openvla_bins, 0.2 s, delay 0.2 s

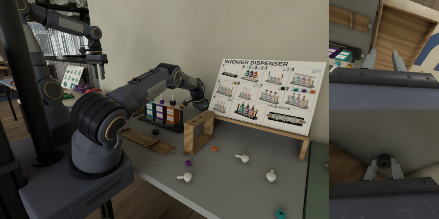R 241 50 1077, 34 83 44, -35 -32 88, 32. L -360 -181 986, 2 94 35, -88 -14 45, 38. Base. Camera 444, -2 -94 -35

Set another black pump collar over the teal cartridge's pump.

115 105 120 127 101 118 51 128 128 128 128 128 128 88 128 128 128
